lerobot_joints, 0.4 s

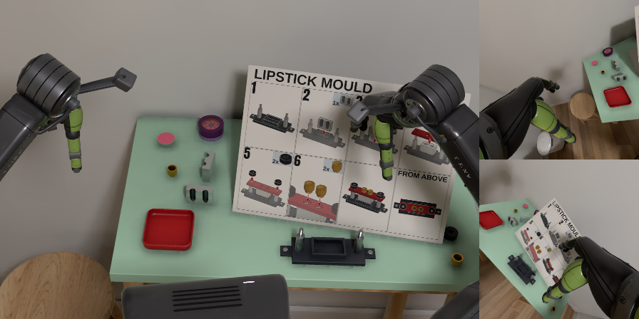R joints 119 69 -71 98 -91 102 -152, 431 -379 302, 0 0 -100, 100 0 0, 96, tips 15 -12 123, 23 106 124, 6 106 125, -10 40 66, -21 39 60. L joints 117 21 -72 73 -103 101 -131, 547 93 333, 0 0 -100, -100 0 0, 96, tips 15 12 123, 23 -106 124, 6 -106 125, -10 -40 66, -21 -39 60. Torso joints 317. Base. Camera -359 92 1152, 68 -21 -70, -28 -96 2
{"right_j1.pos": 119.3, "right_j2.pos": 69.3, "right_j3.pos": -71.3, "right_j4.pos": 97.7, "right_j5.pos": -91.2, "right_j6.pos": 101.7, "right_j7.pos": -152.1, "right_grip.pos": 100, "right_thumb_x.pos": 15.0, "right_thumb_y.pos": -12.3, "right_thumb_z.pos": 123.0, "right_index_x.pos": 23.2, "right_index_y.pos": 105.5, "right_index_z.pos": 124.3, "right_middle_x.pos": 6.1, "right_middle_y.pos": 106.3, "right_middle_z.pos": 125.3, "right_ring_x.pos": -9.7, "right_ring_y.pos": 39.7, "right_ring_z.pos": 66.2, "right_little_x.pos": -21.5, "right_little_y.pos": 38.9, "right_little_z.pos": 59.9, "left_j1.pos": 116.8, "left_j2.pos": 21.0, "left_j3.pos": -72.1, "left_j4.pos": 72.8, "left_j5.pos": -103.4, "left_j6.pos": 100.6, "left_j7.pos": -130.9, "left_grip.pos": 100, "left_thumb_x.pos": 15.1, "left_thumb_y.pos": 12.3, "left_thumb_z.pos": 123.0, "left_index_x.pos": 23.2, "left_index_y.pos": -105.5, "left_index_z.pos": 124.3, "left_middle_x.pos": 5.9, "left_middle_y.pos": -106.2, "left_middle_z.pos": 125.3, "left_ring_x.pos": -10.0, "left_ring_y.pos": -40.1, "left_ring_z.pos": 66.5, "left_little_x.pos": -20.9, "left_little_y.pos": -38.7, "left_little_z.pos": 59.9, "t1.pos": 316.6, "forward.pos": 0.0, "left.pos": 0.0, "turn_left.pos": 0.0}

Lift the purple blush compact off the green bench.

{"right_j1.pos": 119.3, "right_j2.pos": 68.9, "right_j3.pos": -71.4, "right_j4.pos": 97.6, "right_j5.pos": -91.3, "right_j6.pos": 101.7, "right_j7.pos": -151.9, "right_grip.pos": 100, "right_thumb_x.pos": 14.9, "right_thumb_y.pos": -12.0, "right_thumb_z.pos": 123.1, "right_index_x.pos": 22.6, "right_index_y.pos": 105.6, "right_index_z.pos": 124.3, "right_middle_x.pos": 5.4, "right_middle_y.pos": 106.3, "right_middle_z.pos": 125.3, "right_ring_x.pos": -9.8, "right_ring_y.pos": 39.7, "right_ring_z.pos": 66.1, "right_little_x.pos": -21.3, "right_little_y.pos": 38.9, "right_little_z.pos": 59.9, "left_j1.pos": 116.8, "left_j2.pos": 21.1, "left_j3.pos": -72.1, "left_j4.pos": 72.6, "left_j5.pos": -103.4, "left_j6.pos": 100.5, "left_j7.pos": -131.2, "left_grip.pos": 100, "left_thumb_x.pos": 15.0, "left_thumb_y.pos": 12.0, "left_thumb_z.pos": 123.1, "left_index_x.pos": 22.6, "left_index_y.pos": -105.6, "left_index_z.pos": 124.2, "left_middle_x.pos": 5.4, "left_middle_y.pos": -106.2, "left_middle_z.pos": 125.3, "left_ring_x.pos": -10.1, "left_ring_y.pos": -40.2, "left_ring_z.pos": 66.4, "left_little_x.pos": -20.6, "left_little_y.pos": -38.6, "left_little_z.pos": 60.0, "t1.pos": 316.7, "forward.pos": 10.4, "left.pos": 10.3, "turn_left.pos": -2.9}
